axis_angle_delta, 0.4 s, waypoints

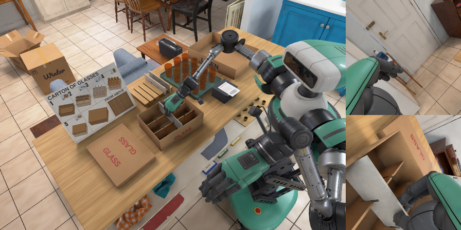R 566 -278 106, 22 -29 -93, 84 54 3, 0, tips 16 38 124, 24 53 125, 9 51 125, -10 43 56, -22 41 51. L 525 308 455, 27 4 -96, -95 -17 -27, 96, tips 15 12 123, 21 -106 124, 4 -106 125, -13 -107 122, -28 -104 102. Base. Camera 679 534 1029, -10 -65 -75, -97 22 -5

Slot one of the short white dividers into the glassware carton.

right position: 0.0 0.0 -1.3; rotation: -0.03 -0.03 1.00 0.5; thumb: 0.0 1.8 -0.7; index: -0.2 -0.8 -0.3; middle: -0.3 -1.2 -0.7; ring: 0.0 0.0 0.0; little: 0.1 0.0 0.0
left thumb: 0.0 0.0 0.0
base: 0.0 0.0 0.0
